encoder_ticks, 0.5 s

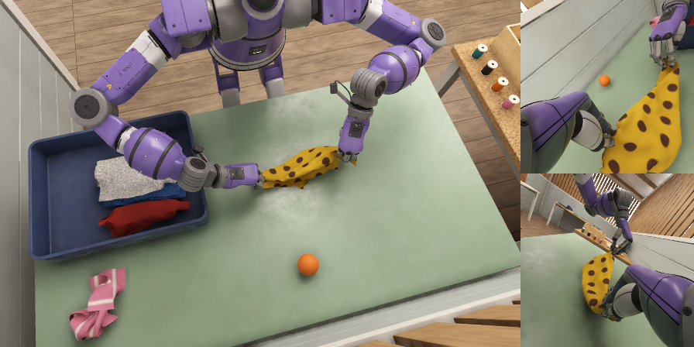R joints 91 64 -86 113 120 -38 -61, 407 -103 67, -1 31 -95, 12 94 31, 0, tips 11 45 125, 21 48 125, 2 50 127, -12 47 122. L joints 63 63 -42 141 50 -75 39, 408 157 118, 0 0 -100, -90 44 0, 0, tips 13 -39 125, 20 -51 126, 3 -50 125, -13 -47 122. Torso joints 406. Base. Camera 766 -184 1040, -36 10 -93, 25 97 1
3087,2781,1070,3339,3418,1618,1357,0,11,45,125,21,48,125,2,50,127,-12,47,122,2761,2763,1574,3649,2612,1190,2496,0,13,-39,125,20,-51,126,3,-50,125,-13,-47,122,406,0,0,2048

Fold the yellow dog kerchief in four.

3171,2831,1031,3446,3249,1706,1699,0,18,73,112,19,32,117,5,40,121,-12,47,122,2814,2737,1591,3664,2640,1112,2539,0,18,-68,112,20,-33,118,4,-43,121,-13,-48,122,406,0,0,2048
